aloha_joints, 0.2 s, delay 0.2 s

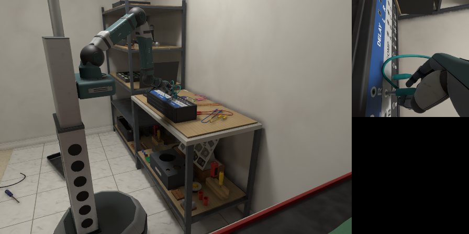R joints -13 49 127 -62 -42, 589 112 932, 63 -27 -73, 65 70 30, 12, tips 15 28 125, 15 66 126, 6 44 74. Torso joints 735. Base. Camera -191 -1230 1339, 48 80 -35, 86 -51 0
[-0.229, 0.859, 2.220, -1.089, -0.738, 0.12, 0.015, 0.028, 0.125, 0.015, 0.066, 0.126, 0.006, 0.044, 0.074, 0.735, 0.000, 0.000, 0.000]

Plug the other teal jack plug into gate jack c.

[-0.229, 0.830, 2.219, -1.021, -0.748, 0.12, 0.016, 0.029, 0.125, 0.015, 0.065, 0.126, 0.006, 0.044, 0.078, 0.735, 0.000, 0.000, 0.000]
